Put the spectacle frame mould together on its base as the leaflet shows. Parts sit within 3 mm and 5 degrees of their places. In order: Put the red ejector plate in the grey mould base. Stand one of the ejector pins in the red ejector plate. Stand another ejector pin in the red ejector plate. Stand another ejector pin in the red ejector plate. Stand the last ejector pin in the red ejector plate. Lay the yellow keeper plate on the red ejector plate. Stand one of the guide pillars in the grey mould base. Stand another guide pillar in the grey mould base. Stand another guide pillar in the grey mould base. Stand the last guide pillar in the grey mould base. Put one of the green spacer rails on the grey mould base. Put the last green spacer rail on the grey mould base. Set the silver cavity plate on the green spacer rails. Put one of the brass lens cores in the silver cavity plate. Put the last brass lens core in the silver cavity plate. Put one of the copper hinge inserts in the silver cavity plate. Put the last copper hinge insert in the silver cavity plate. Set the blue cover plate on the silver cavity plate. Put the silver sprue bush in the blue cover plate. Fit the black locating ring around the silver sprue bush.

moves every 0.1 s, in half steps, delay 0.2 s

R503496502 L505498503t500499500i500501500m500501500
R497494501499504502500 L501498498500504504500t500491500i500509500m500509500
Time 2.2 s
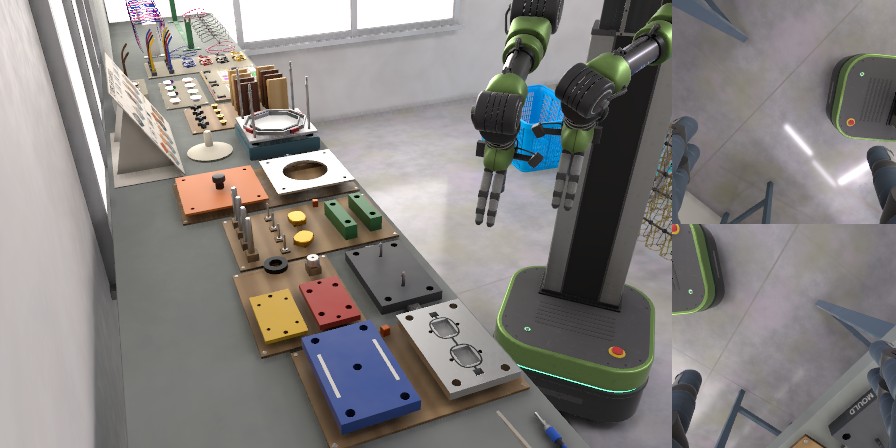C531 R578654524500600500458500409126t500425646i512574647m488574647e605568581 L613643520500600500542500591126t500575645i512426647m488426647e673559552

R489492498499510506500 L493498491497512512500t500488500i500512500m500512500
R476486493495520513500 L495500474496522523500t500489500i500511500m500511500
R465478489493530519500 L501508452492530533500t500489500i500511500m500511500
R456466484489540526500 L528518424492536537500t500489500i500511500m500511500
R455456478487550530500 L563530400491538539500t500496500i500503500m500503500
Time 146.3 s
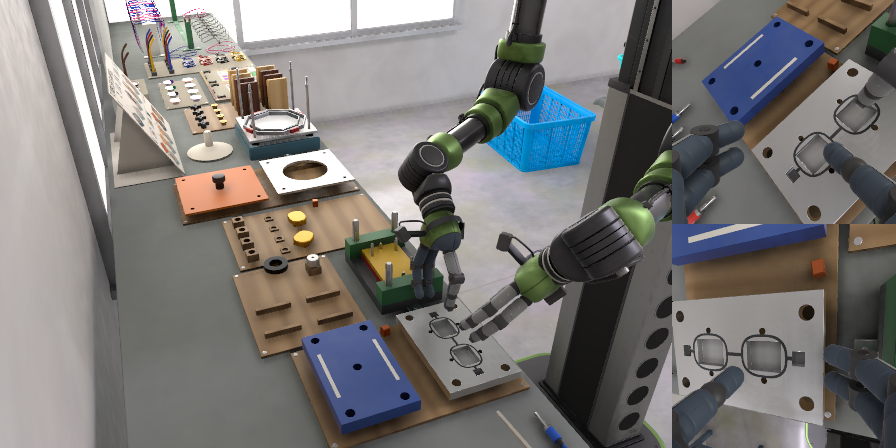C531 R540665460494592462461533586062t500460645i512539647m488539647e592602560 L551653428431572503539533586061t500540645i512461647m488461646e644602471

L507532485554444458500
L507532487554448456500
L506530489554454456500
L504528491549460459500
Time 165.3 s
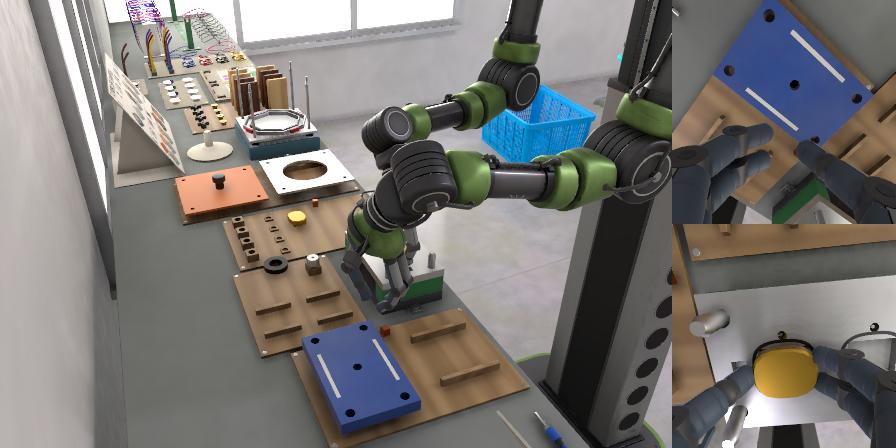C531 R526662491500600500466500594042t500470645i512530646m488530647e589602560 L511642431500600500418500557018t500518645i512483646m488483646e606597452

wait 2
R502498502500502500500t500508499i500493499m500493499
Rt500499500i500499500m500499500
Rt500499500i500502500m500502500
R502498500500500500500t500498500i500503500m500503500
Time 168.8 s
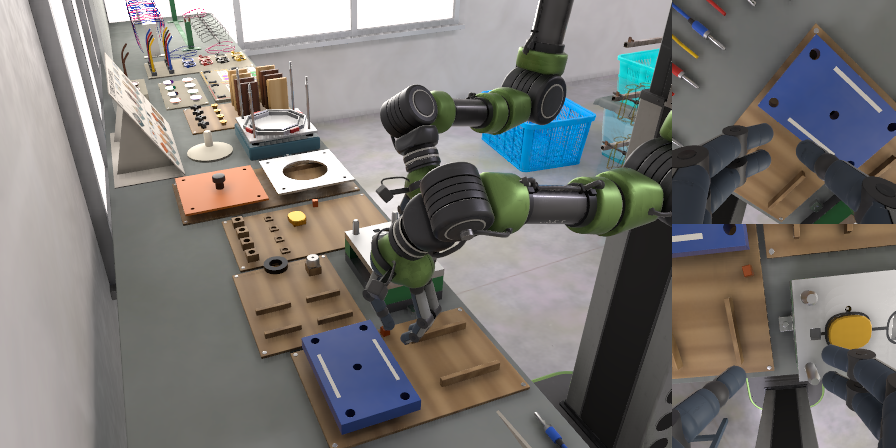C531 R534646474501600500466501594059t500462645i512537647m488537647e597602540 L518642414500600499418501557018t500518645i512483646m488483646e614597433

hold
hold
hold
hold
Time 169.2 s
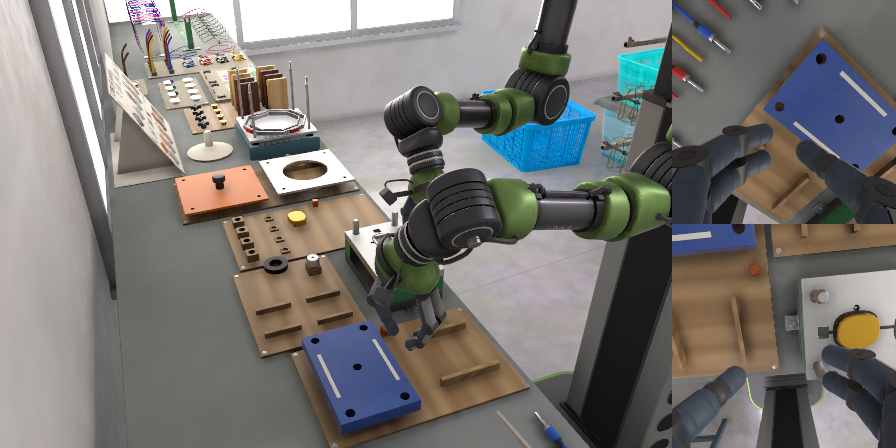C531 R535646471500600500465500594059t500462645i512537647m488537647e597602540 L520642411500600500418500557018t500518645i512483646m488483646e614597432

hold
hold
R499488504500504500500
R493478513500508500500
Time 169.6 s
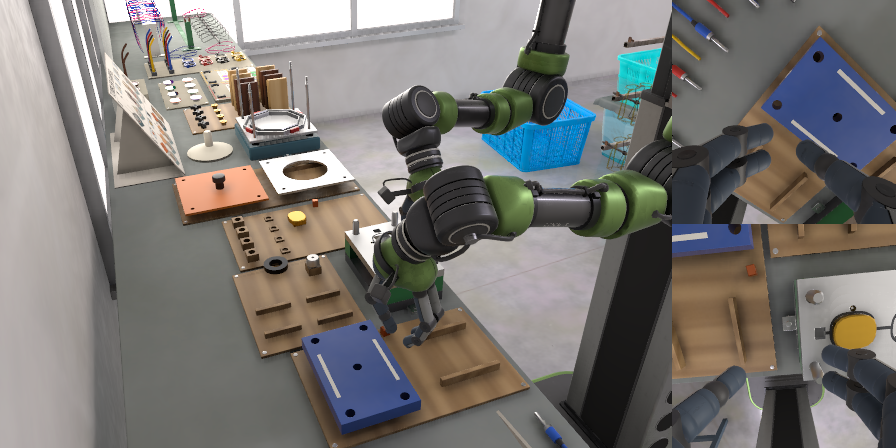C531 R534646472500600500466500594059t500462645i512537647m488537647e597602540 L519642412500600500418500557018t500518645i512483646m488483646e614597432

R480476531500514500500
R465482550500518500500
R449498571500526500500
R435512587500532500500
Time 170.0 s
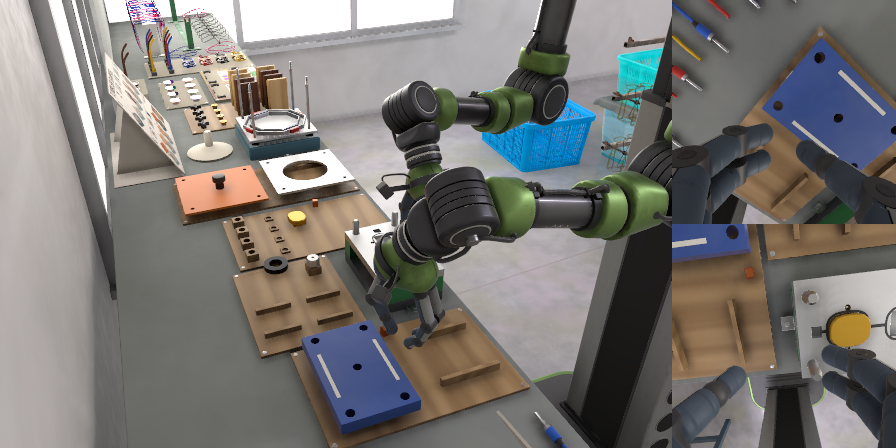C531 R534644472500600500468500595059t500462645i512537647m488537647e597602540 L519642412500600500418500557018t500518645i512483646m488483646e614597432

R425526599500538500500
R421534606500542500500
R418538610502544502500
R416538612502546502500
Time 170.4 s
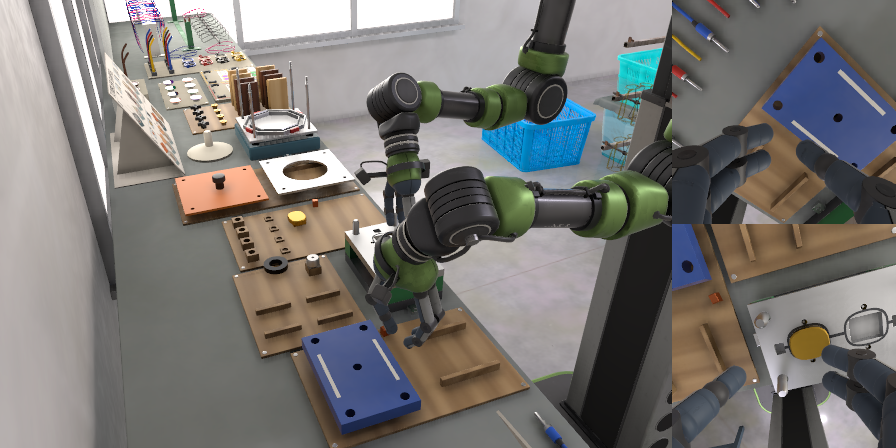C531 R526644483501600500481500598059t500462645i512537647m488537647e597602542 L519642412500600500418500557018t500518645i512483646m488483646e614597432

R416538612502546502500
R416536612502548500500
R418538612502548500500
R416536612502548502500
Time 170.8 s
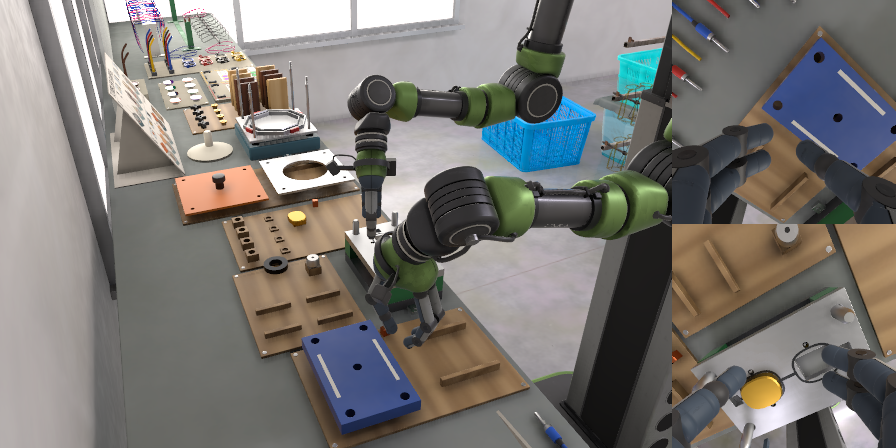C531 R511651502501600500509500600059t500462645i512537647m488537647e595602544 L519642412500600500418500557018t500518645i512483646m488483646e614597432

R416538612502548502500
R416536612502548502500
R418536612502546502500
R416536612502546502500
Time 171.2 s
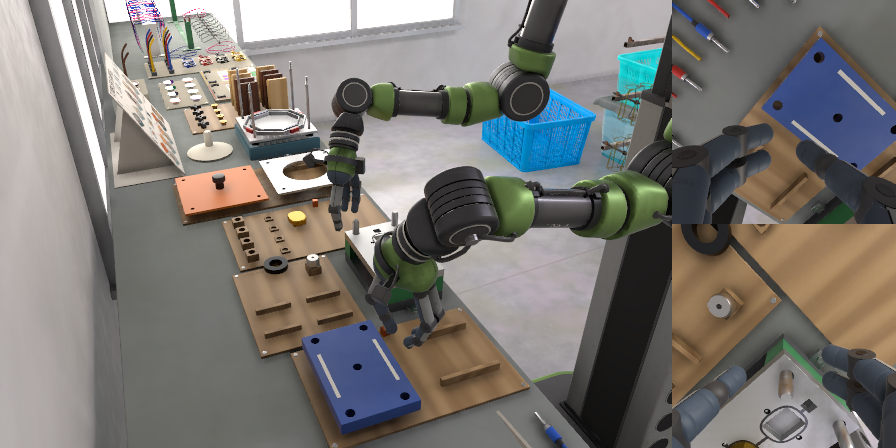C531 R497657520501600500534500594059t500462645i512537647m488537647e589601546 L519642412500600500418500557018t500518645i512483646m488483646e614597432

R418536612500544502500
R418538610500544500500
R424538605500540500500
R430536594502536500500
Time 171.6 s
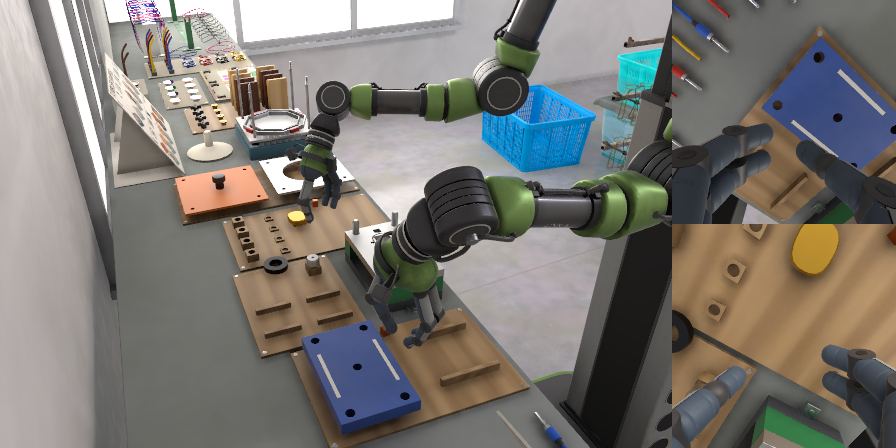C531 R484663537500600500557500582059t500462645i512537647m488537647e580599549 L519642412500600500418500557018t500518645i512483646m488483646e614597432

R447536571502528502500
R466532548502520502500
R485524525502512502500
hold
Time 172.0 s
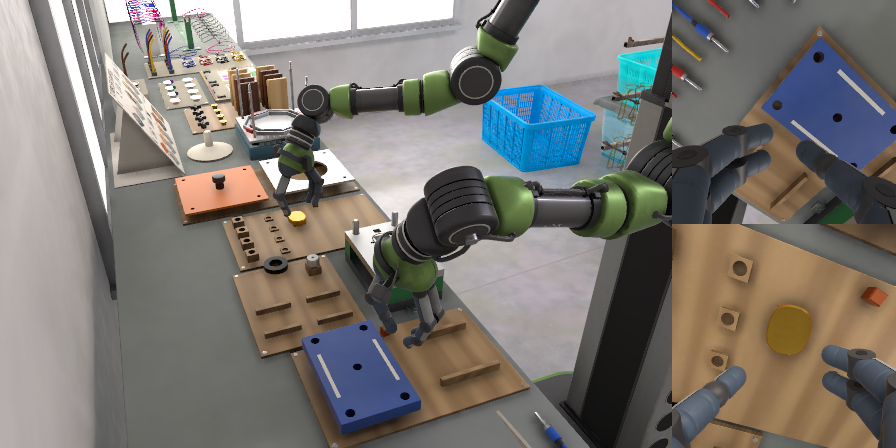C531 R473669552501600499571500570059t500462645i512537647m488537647e568594554 L519642412500600500418500557018t500518645i512483646m488483646e614597432

hold
hold
hold
hold
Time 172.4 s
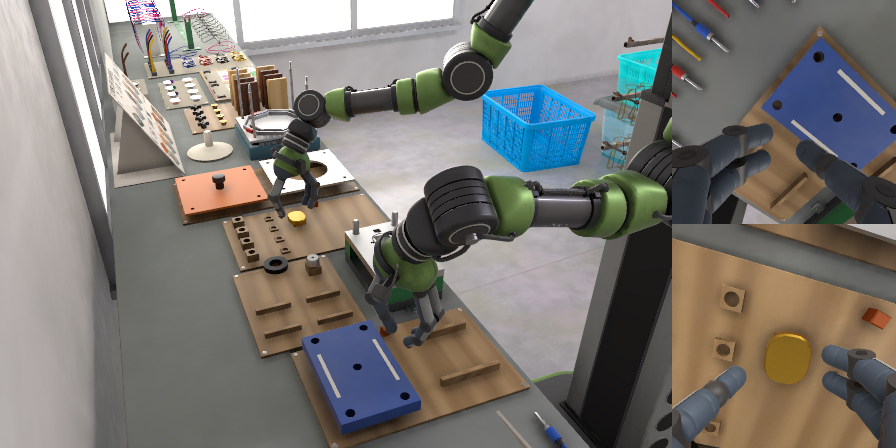C531 R469673556500600500576500565059t500462645i512537647m488537647e565593555 L519642412500600500418500557018t500518645i512483646m488483646e614597432

hold
R502496498
hold
hold
R502498498
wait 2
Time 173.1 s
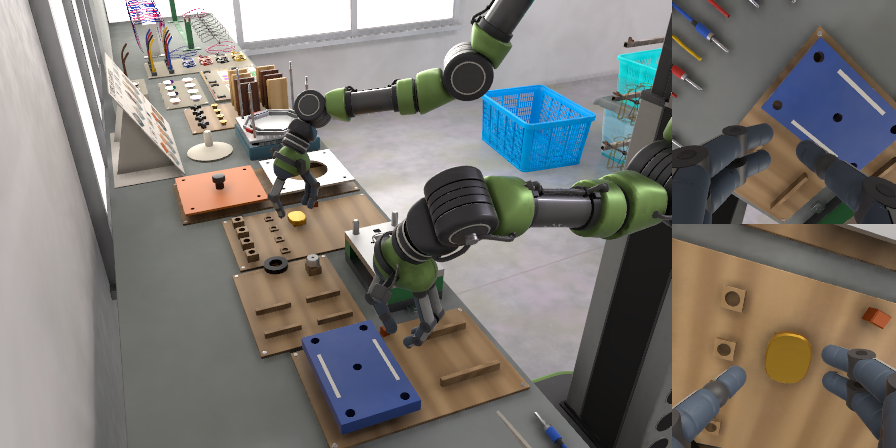C531 R470672556500600500576500565059t500462645i512537647m488537647e566593555 L519642412500600500418500557018t500518645i512483646m488483646e614597432

R504512501
R506524501
R506534501
R506534501
R504524501
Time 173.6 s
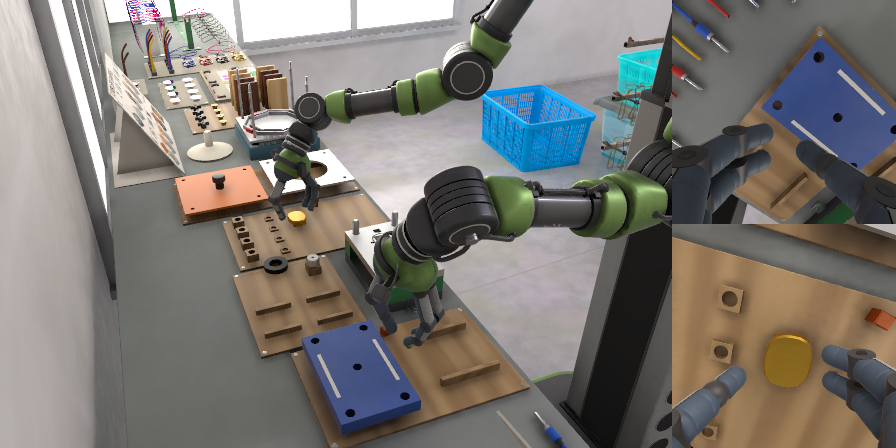C531 R470674556500600500576500565059t500462645i512537647m488537647e565593555 L519642412500600500418500557018t500518645i512483646m488483646e614597432

hold
hold
hold
hold
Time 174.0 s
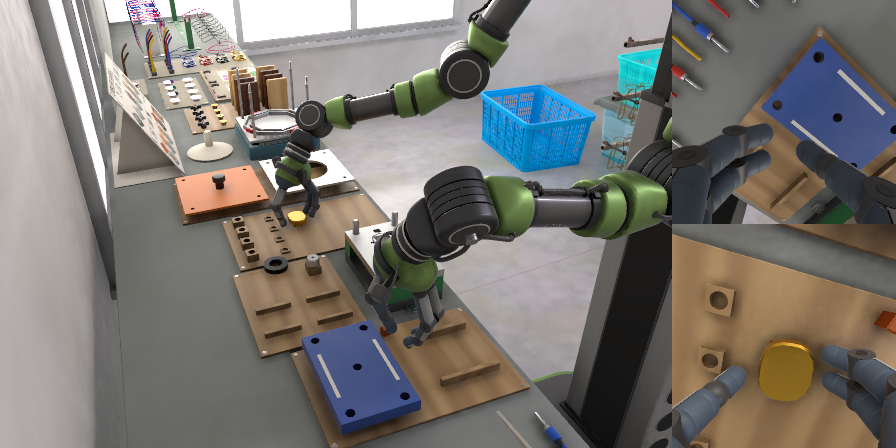C531 R470679556500600500576500565059t500462645i512537647m488537647e564592555 L519642412500600500418500557018t500518645i512483646m488483646e614597432

Rt500505500i500495500m500495500
hold
Rt500505500i500495500m500495500
Rt500505500i500495500m500495500
Rt500505500i500495500m500495500
Rt500505500i500495500m500494500
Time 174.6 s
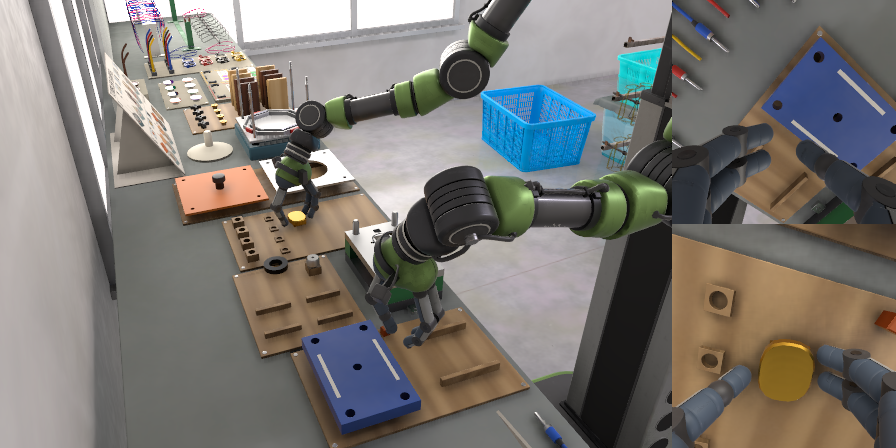C531 R470679556500600500576500565050t500466645i512533647m488533647e564592555 L519642412500600500418500557018t500518645i512483646m488483646e614597432

Rt500505500i500499500m500494500
Rt500505500m500494500
Rt500499500i500501500m500494500
Rt500503499i500496499m500496499
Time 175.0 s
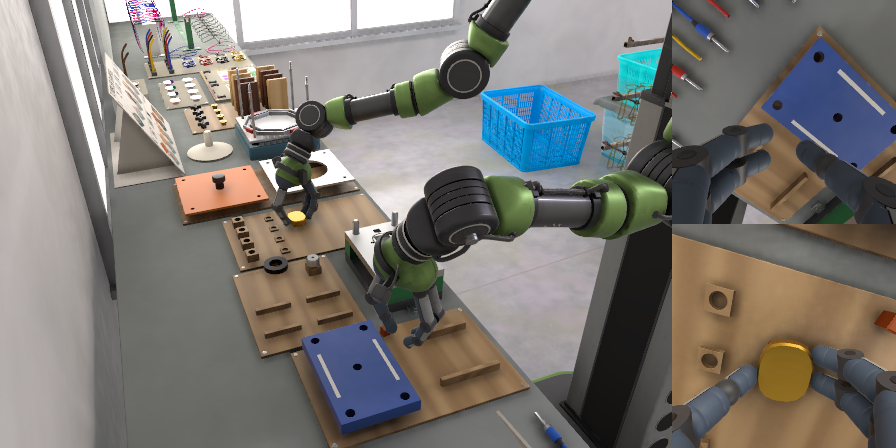C531 R470679556500600500576500565041t500471645i512529647m488528647e564592555 L519642412500600500418500557018t500518645i512483646m488483646e614597432

Rt500510497i500491498m500492497
Rt500517495i500487497m500489496
R502490498t500517495i500488497m500488496
R502478498500502500500i500488497
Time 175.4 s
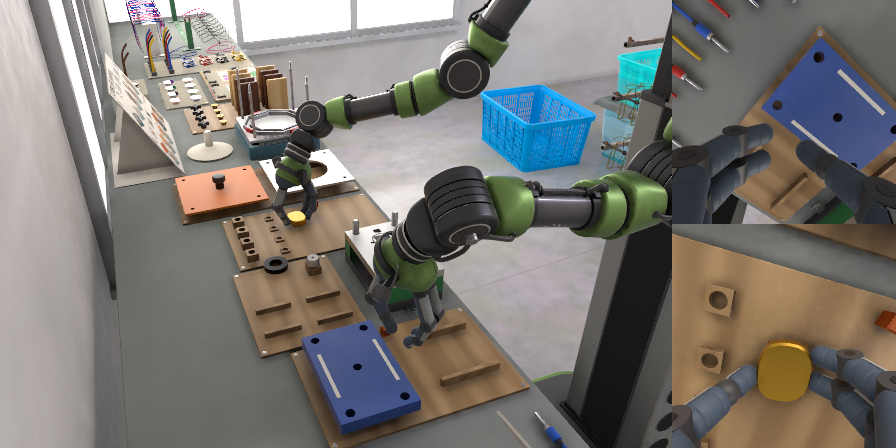C531 R470679556500600500576500565039t500471645i512529646m488525647e564592555 L519642412500600500418500557018t500518645i512483646m488483646e614597432

R507462493m500487496
R513448488
R527440477500502500500
R538434465
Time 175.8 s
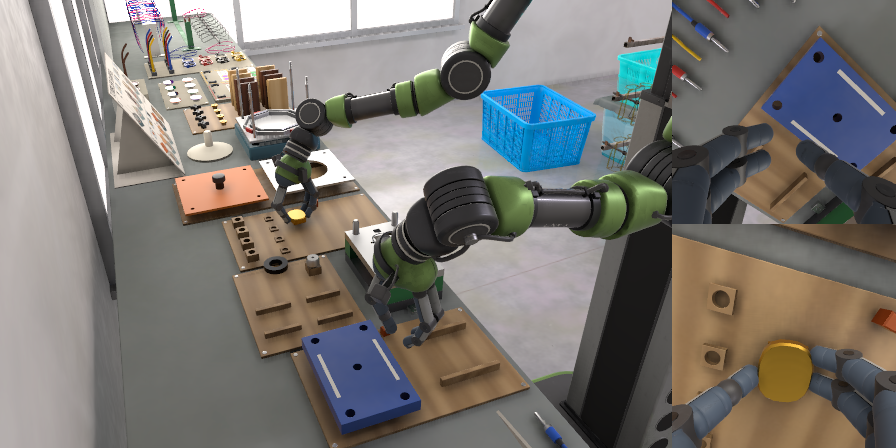C531 R470677556500600500576500565036t500473645i512528646m488525647e565593555 L519642412500600500418500557018t500518645i512483646m488483646e614597432

R553438452500504500500
R563440441
R574446429500504500500
R583448421500504498500
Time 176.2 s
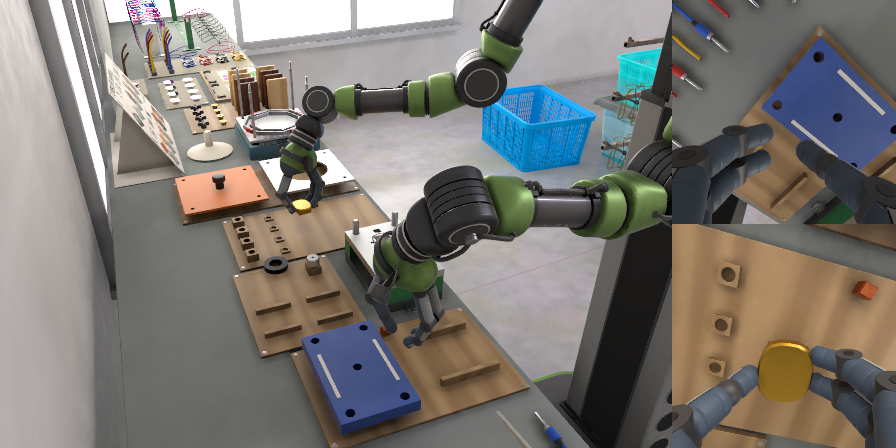C531 R475667552500600500577500564036t500473645i512528646m488525647e573597552 L519642412500600500418500557018t500518645i512483646m488483646e614597432

R589452412500504498500
R594452409500504500500
R596454407500504500500
R598454408500506500500
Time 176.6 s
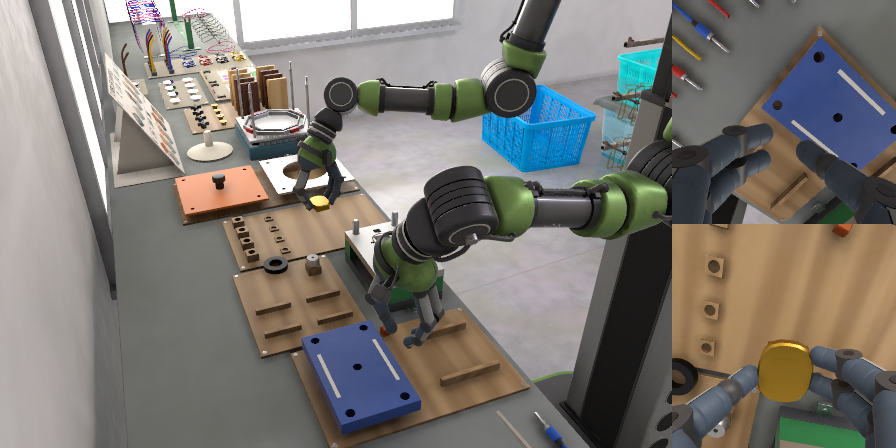C531 R487659540500600500578500562036t500473645i512528646m488525647e587601548 L519642412500600500418500557018t500518645i512483646m488483646e614597432

R593456413
R586462419498504500500
R576472428498504500500
R568484436
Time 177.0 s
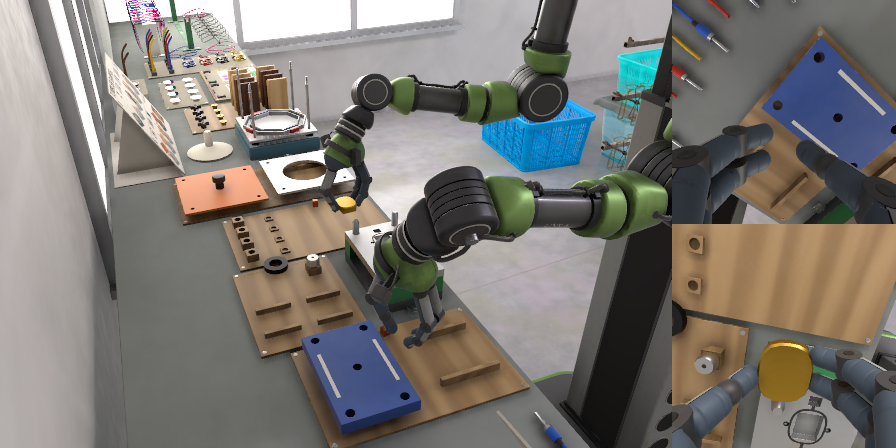C531 R502652525500600501580500560036t500473645i512528646m488525647e602603547 L519642412500600500418500557018t500518645i512483646m488483646e614597432

R558498444
R551510451500502500500
R542524462
R535538470500502500500
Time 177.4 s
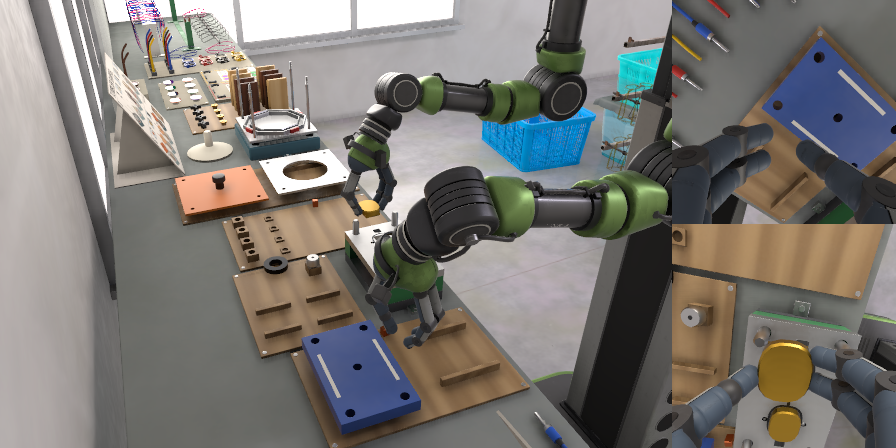C531 R512649515500600500581500559036t500473645i512528646m488525647e610603549 L519642412500600500418500557018t500518645i512483646m488483646e614597432

R524546480
R515548489498502500500
R507538495
hold
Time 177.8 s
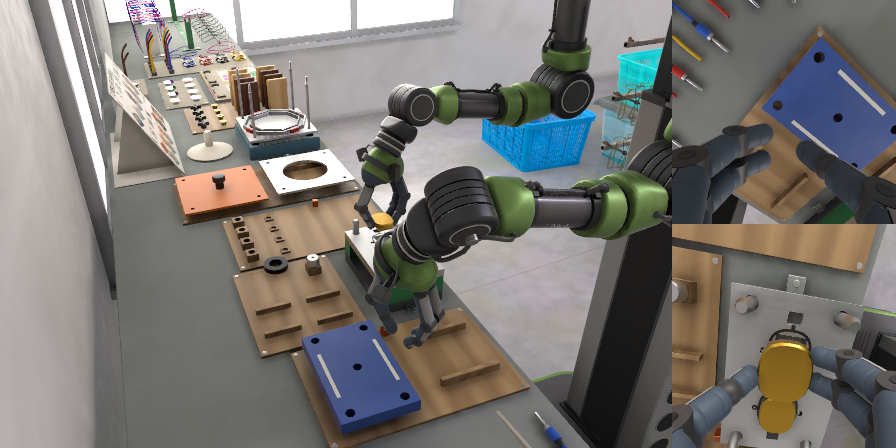C531 R518655509500600500582500558036t500473645i512528646m488525647e614603550 L519642412500600500418500557018t500518645i512483646m488483646e614597432

hold
hold
hold
hold
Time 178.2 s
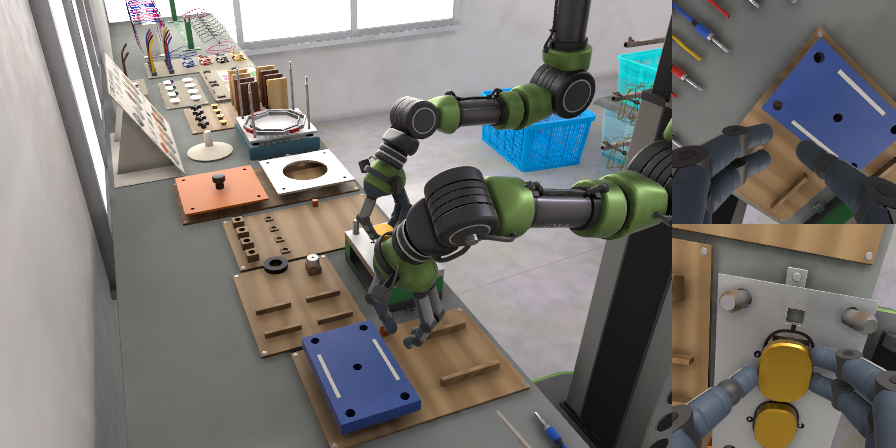C531 R519660508500600500582500557036t500473645i512528646m488525647e614603550 L519642412500600500418500557018t500518645i512483646m488483646e614597432

hold
R502498500
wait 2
R504500503500502500500
R504504503500504498500
R505508503500506498500
R504510503
R504510501
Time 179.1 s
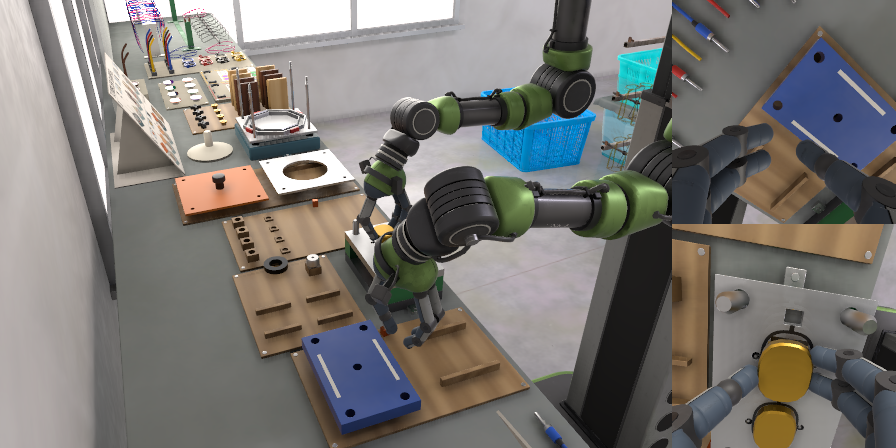C531 R519660508501600500583500556036t500473645i512528646m488525647e614603551 L519642412500600500418500557018t500518645i512483646m488483646e614597432

R502508500
R502506500
hold
hold
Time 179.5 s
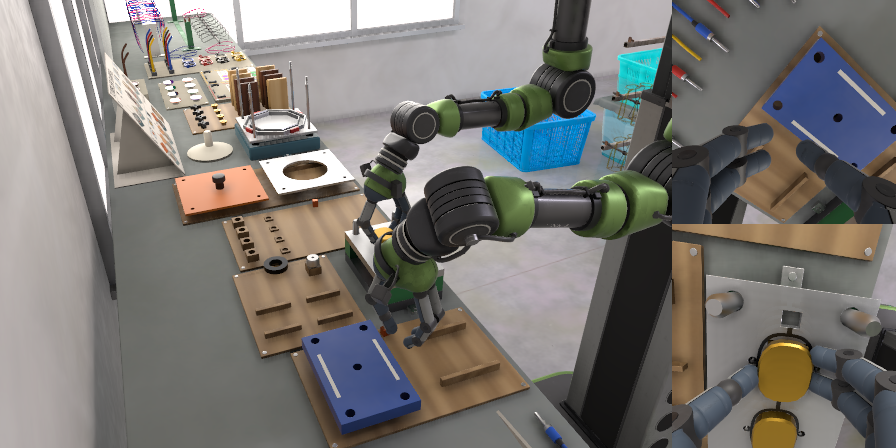C531 R520662508501600500584499555036t500473645i512528646m488525647e614603551 L519642412500600500418500557018t500518645i512483646m488483646e614597432

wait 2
R502500500500502500500t500508498i500494499m500493498
Rt500501500i500499500m500499500
Rt500498500i500501500m500502500
Rt500497500i500503500m500503500
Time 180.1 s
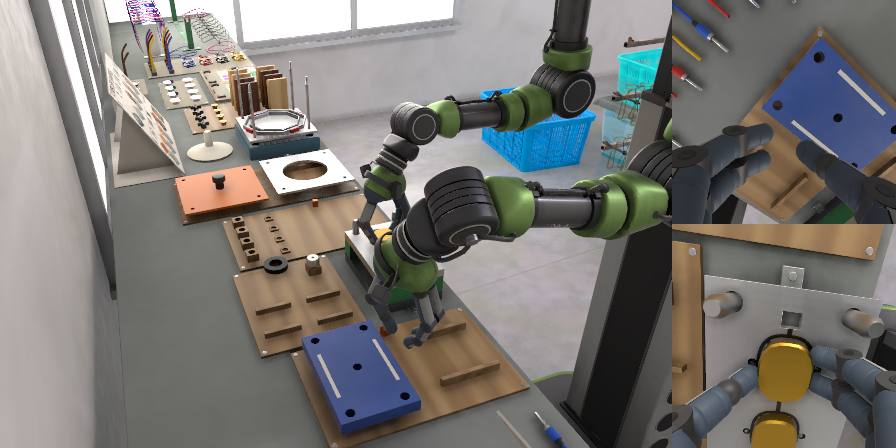C531 R520663508501600500584499555037t500473645i512528646m488525647e614603551 L519642412500600500418500557018t500518645i512483646m488483646e614597432

Rt500497500i500504500m500504500
R502498500t500493500i500508500m500509500
R502486502t500492500i500508500m500509500
R502472502t500492500m500508500
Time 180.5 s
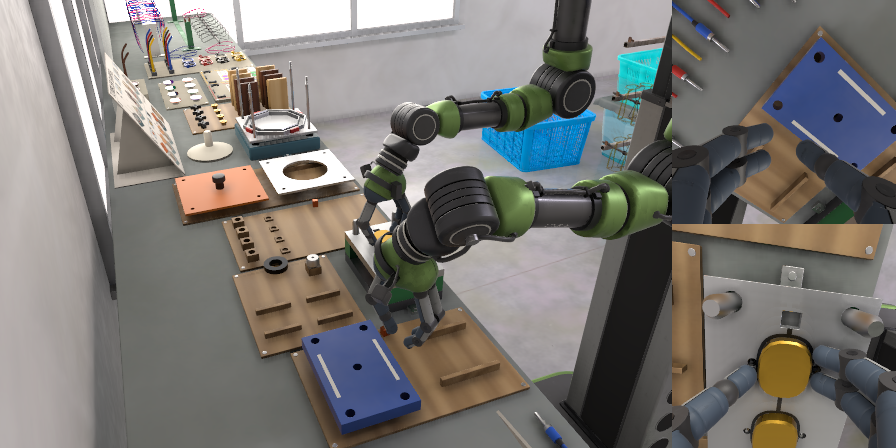C531 R520663508501600500584499554042t500470645i512531646m488528647e614603551 L519642412500600500418500557018t500518645i512483646m488483646e614597432

R499452506t500497500i500501500m500503500
R496440511t500500501i500498500
R489438522i500498500m500499500
R483446533500498498500t500501500
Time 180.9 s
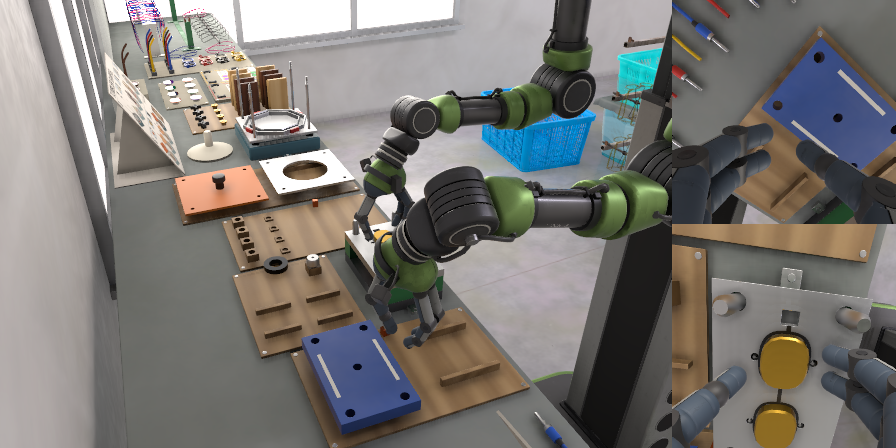C531 R519658509501600500584499554058t500462645i512537646m488537647e614603551 L519642412500600500418500557018t500518645i512483646m488483646e614597432

R474462550
R465476564
R455496579500498498500
R449510592
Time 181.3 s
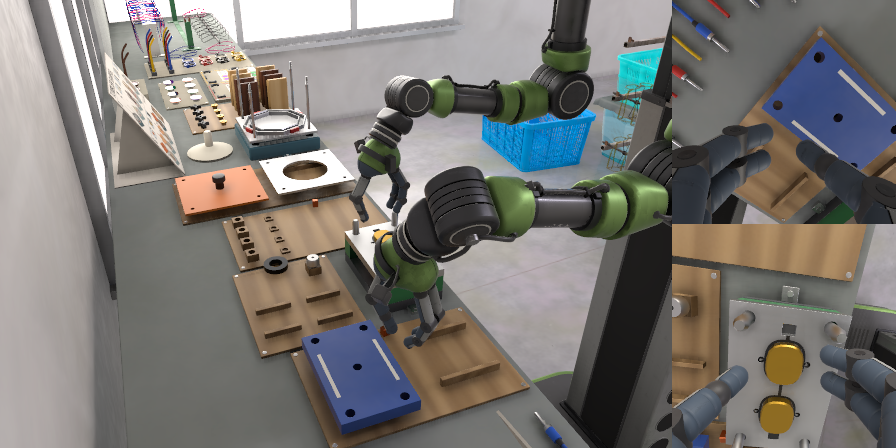C531 R516650514502600500584499555056t500463645i512536647m488536647e613603550 L519642412500600500418500557018t500518645i512483646m488483646e614597432

R440524604500498498500
R434534615502498498500
R430540623502498498500
R429544626502498498500
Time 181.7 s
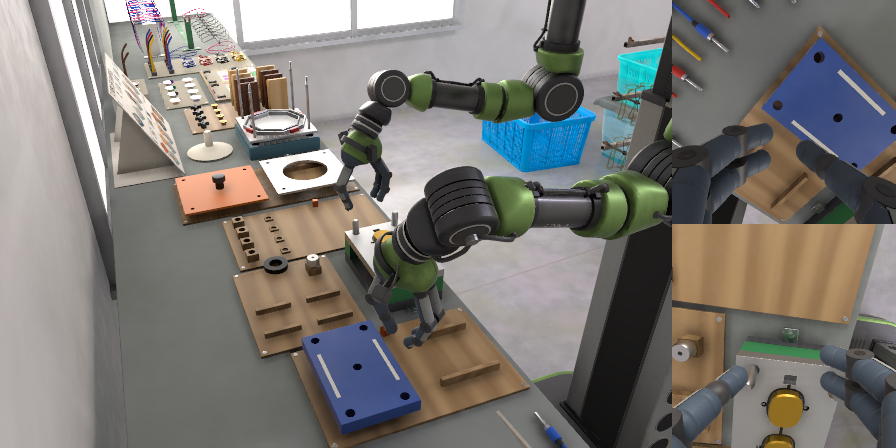C531 R508652528503600500583498556056t500463645i512536647m488536647e608603548 L519642412500600500418500557018t500518645i512483646m488483646e614597432

R429544626500498498500
R429542626500498498500
R429542626500498498500
R430542625
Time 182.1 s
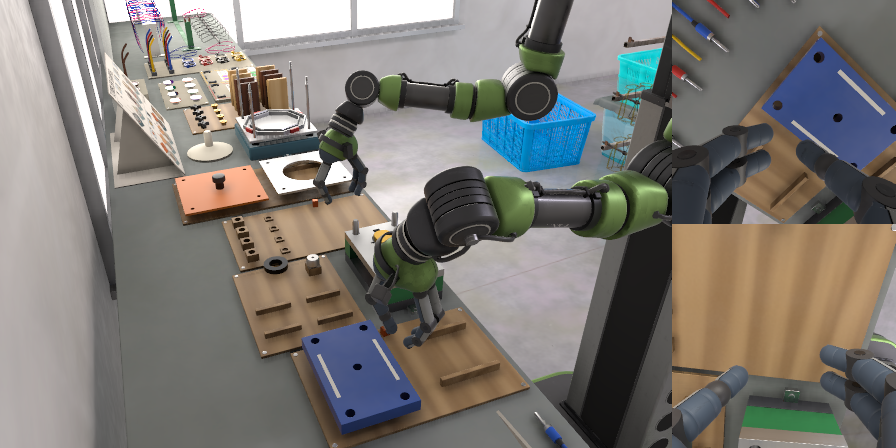C531 R496659548504600500582496557056t500463645i512536647m488536647e596602549 L519642412500600500418500557018t500518645i512483646m488483646e614597432

R433542619502498498500
R439542608
R453540582
R470536555
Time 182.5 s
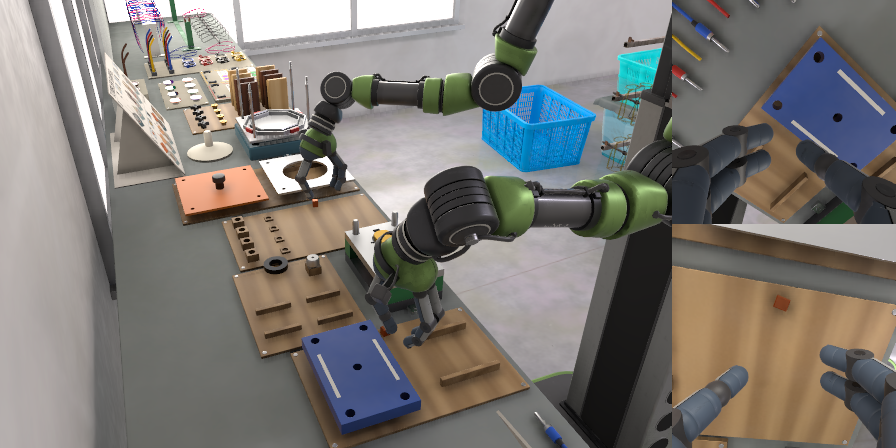C531 R486665565506600500582495557056t500463645i512536647m488536647e581599554 L519642412500600500418500557018t500518645i512483646m488483646e614597432

R486524530
hold
hold
hold
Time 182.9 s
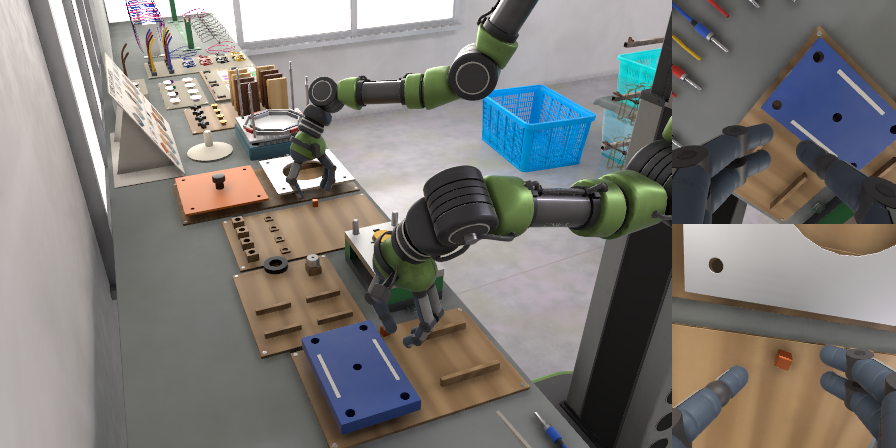C531 R480672577506600501582495558056t500463645i512536647m488536647e571595560 L519642412500600500418500557018t500518645i512483646m488483646e614597432

R502498498
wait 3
R503498496
hold
hold
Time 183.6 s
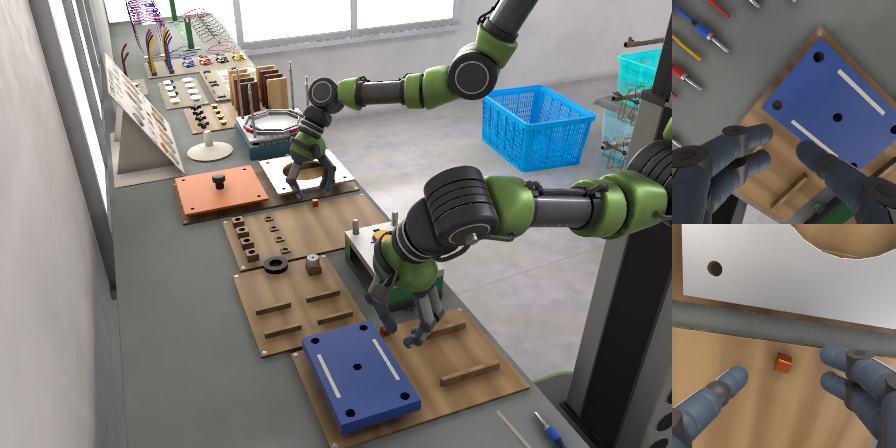C531 R479672577506600501582495558056t500463645i512536647m488536647e571595560 L519642412500600500418500557018t500518645i512483646m488483646e614597432

hold
hold
R502502500500498500500t500508500i500492500m500492500
R502504500t500512500i500488500m500488500
R502508500t500512500i500488500m500488500
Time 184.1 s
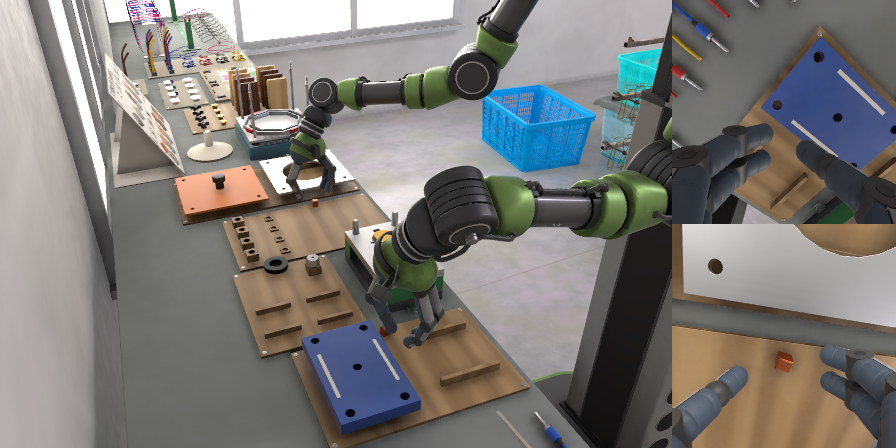C531 R480672577506600501582495558055t500463645i512536647m488536647e571595560 L519642412500600500418500557018t500518645i512483646m488483646e614597432

R502508498t500512500i500488500m500488500
R502508498t500502500i500498500m500498500
R502508498t500507498i500494498m500494498
R502508498t500501500i500499500m500498500
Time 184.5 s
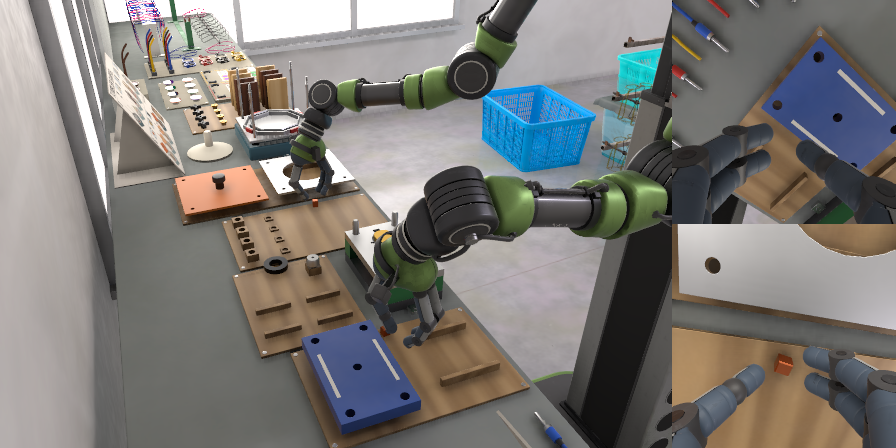C531 R480674577506600501581494558027t500478645i512522647m488522647e570594560 L519642412500600500418500557018t500518645i512483646m488483646e614597432

R502508498498500500500t500507498i500494499m500494499
R502508500t500501501i500499501m500499501
R502508500t500502500i500498500m500498500
R502510500t500507498i500494498m500494498
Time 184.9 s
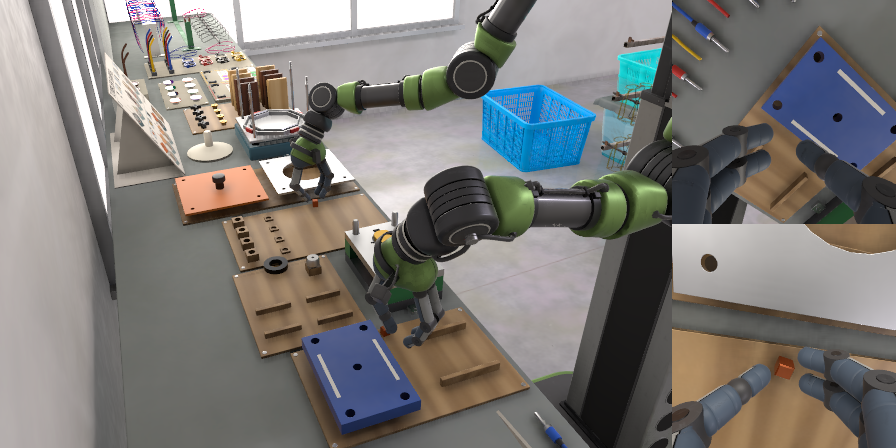C531 R480675577506600501581495558019t500482644i512518646m488518646e570594560 L519642412500600500418500557018t500518645i512483646m488483646e614597432

R502510498t500501500i500499500m500498500
R502510498t500498501m500501501
R502508498
hold
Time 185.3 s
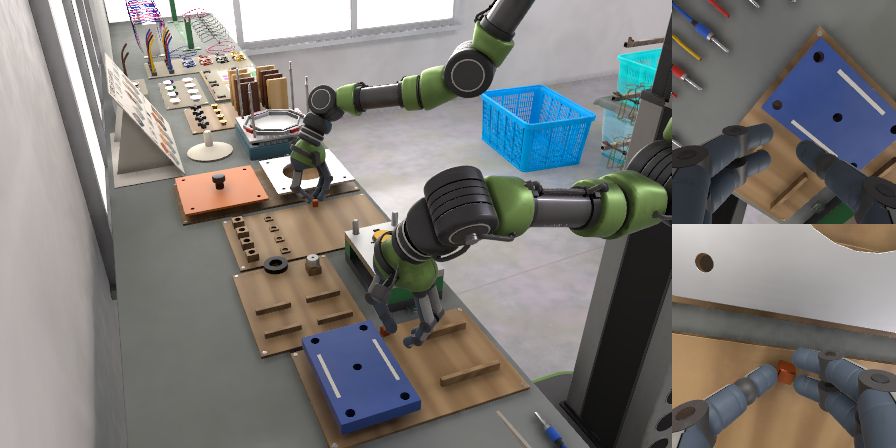C531 R479677577506600500581495558011t500486644i512515645m488514645e569594561 L519642412500600500418500557018t500518645i512483646m488483646e614597432

Rm500501500
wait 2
Rt500504500i500496500m500495500
hold
Rt500504500i500496500m500495500
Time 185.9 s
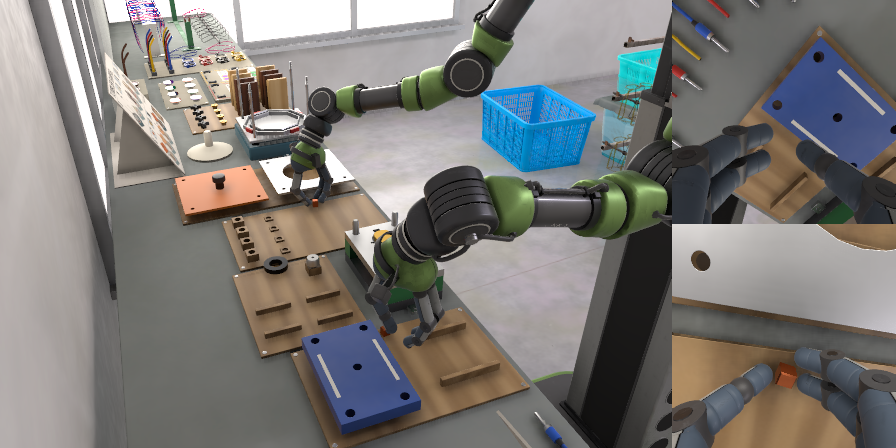C531 R479678577506600500581495558017t500482645i512517646m488517647e568593561 L519642412500600500418500557018t500518645i512483646m488483646e614597432

Rt500504500i500496500m500495500
Rt500499500i500496500m500499499
Rt500499500i500496500m500500499
Ri500496500
